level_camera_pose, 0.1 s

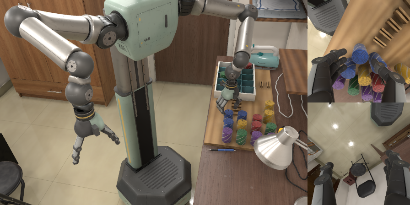R -246 693 656, 0 100 0, 77 0 64, 126, tips 0 -75 145, 23 74 147, 0 74 147, -23 74 147. L 339 1006 1197, 1 100 0, 96 -1 28, 60, tips 0 40 145, 23 -38 146, 0 -38 146, -23 -38 146. Base. Camera 1880, -4 61 79, 100 7 0
R438673414500600500577500564126t500500500i500500500m500500500r500500500 L585751549501600500596499528060t500500500i500500500m500500500r500500500 B500500500

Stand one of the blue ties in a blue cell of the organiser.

L586755550501600500596499527060t500499500
